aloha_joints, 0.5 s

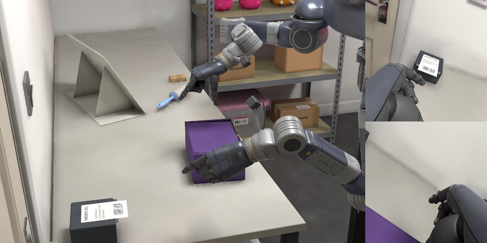R joints 48 86 -84 126 39 -87 79, 480 -144 200, 25 -1 -97, 97 -6 25, 71, tips 15 -12 123, 15 105 124, 7 43 74, -10 40 66, -22 39 60. L joints 57 31 -44 107 47 -67 49, 563 223 179, 36 -73 -58, -90 -45 0, 58, tips 15 3 125, 15 -96 126, 6 -44 74, -10 -41 66, -21 -39 60. Torso joints 558. Base. Camera 824 1283 792, -18 -89 -41, -98 21 -3
[0.996, 0.549, -0.771, 1.860, 0.828, -1.174, 0.851, 0.61, 0.015, 0.003, 0.125, 0.015, -0.096, 0.126, 0.006, -0.044, 0.074, -0.010, -0.041, 0.066, -0.021, -0.039, 0.060, 0.837, 1.505, -1.464, 2.198, 0.687, -1.525, 1.380, 0.74, 0.015, -0.012, 0.123, 0.015, 0.105, 0.124, 0.007, 0.043, 0.074, -0.010, 0.040, 0.066, -0.022, 0.039, 0.060, 0.558, 0.000, 0.000, 0.000]

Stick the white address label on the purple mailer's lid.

[0.996, 0.549, -0.770, 1.858, 0.829, -1.173, 0.850, 0.61, 0.015, 0.003, 0.125, 0.015, -0.097, 0.126, 0.006, -0.044, 0.073, -0.010, -0.041, 0.066, -0.021, -0.039, 0.060, 0.835, 1.505, -1.465, 2.196, 0.686, -1.525, 1.380, 0.74, 0.015, -0.012, 0.123, 0.015, 0.106, 0.124, 0.007, 0.043, 0.075, -0.010, 0.040, 0.066, -0.021, 0.039, 0.060, 0.558, 0.013, 0.003, 0.012]
